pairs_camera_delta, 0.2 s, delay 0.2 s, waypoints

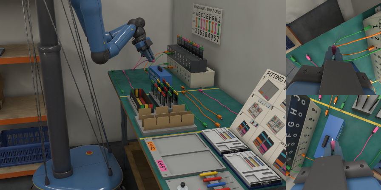R 51 -216 1888, 47 86 21, -62 49 -61, 12. L 7 -282 2201, 13 88 46, 91 8 -41, 12. Base. Camera 622, -1 -94 -35

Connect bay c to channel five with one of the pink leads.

R: position x=+11 y=-34 z=+24 rotation rx=-1.0 ry=-8.9 rz=-2.0 grip=-11 | L: position x=+16 y=-19 z=+1 rotation rx=+0.3 ry=+8.7 rz=+3.7 grip=-12 | base forward=+0 left=+0 turn_left=+0.0
